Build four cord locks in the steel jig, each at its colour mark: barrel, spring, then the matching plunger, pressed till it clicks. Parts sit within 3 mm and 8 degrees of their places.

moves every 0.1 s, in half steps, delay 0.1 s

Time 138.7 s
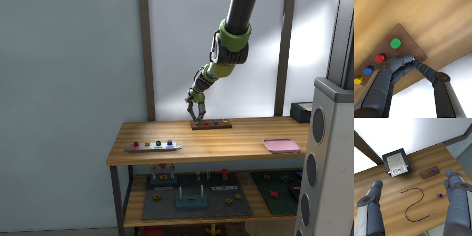C520 R668574527520571568596500472126t500425646i512574647m488574647e655545400 L520617566500600501427499568000t500508646i512491647m488495646e540525475

Lt500498499i500503499m500500501
hold
hold
L501478498
L498458496502500501500
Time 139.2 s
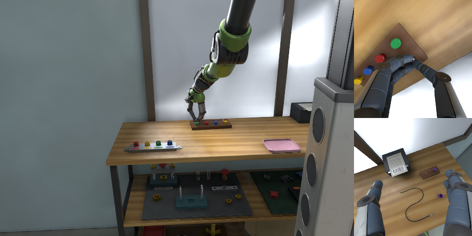C520 R668574527520571568596500472126t500425646i512574647m488574647e655545400 L520617566500600501427499568000t500508645i512491647m488494647e540525474

L492434484508500503500
L484424464516500504500
L474430437529500508500
L463446414537500510500
L453464394542500513500
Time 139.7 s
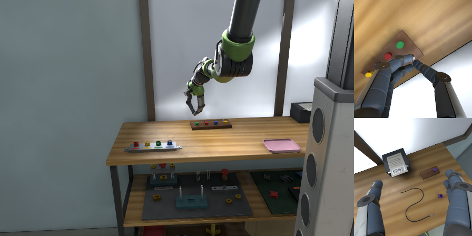C520 R668574527520571568596500472126t500425646i512574647m488574647e655545400 L516603558496599515427487567000t500508645i512491647m488494647e541538453

L445478381541500515500
L441488374531500515500
L438494371518500513500
L435496372501500508500
L435500374484498501500
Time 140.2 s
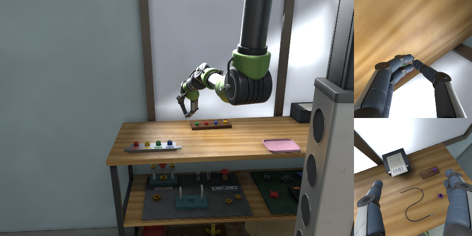C520 R668574527520571568596500472126t500425646i512574647m488574647e655545400 L503600533487593533429468563000t500508645i512491647m488494647e545545420

L438504381470498493500
L442510389461498489500
L448522401459500485500
L455534416461500482500
L467542439469500485500
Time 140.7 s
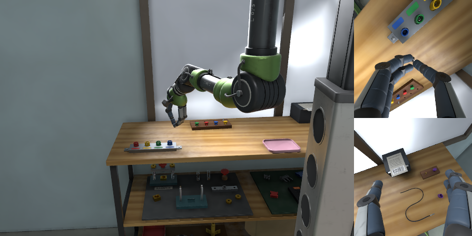C520 R668574527520571568596500472126t500425646i512574647m488574647e655545400 L492603511493599512427487567000t500508645i512491647m488494647e546545416

L481546464480500490500
L493536483491500496500
hold
hold
hold
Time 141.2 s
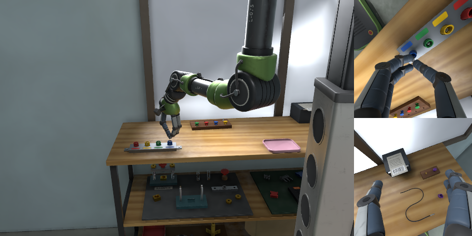C520 R668574527520571568596500472126t500425646i512574647m488574647e655545400 L489610505499600500427499568000t500508645i512491647m488494647e545545418

hold
L500502497
L500508497
L500512497
L501512498
L500510500
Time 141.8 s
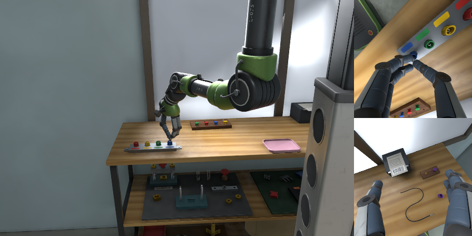C520 R668574527520571568596500472126t500425646i512574647m488574647e655545400 L489612505499600500427499568000t500508645i512491647m488494647e545545418

hold
hold
L500500497
hold
hold
Lt500499500m500500499
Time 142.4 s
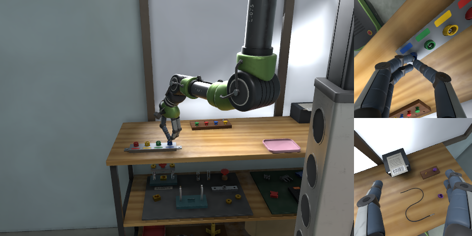C520 R668574527520571568596500472126t500425646i512574647m488574647e655545400 L489613505499600500427499568000t500508645i512491647m488494647e545545419

Li500501500
Lt500501500i500499500m500499500
Lt500502500i500498500m500498501
Lt500503500i500497500m500496501
Lt500504500i500496500m500495501
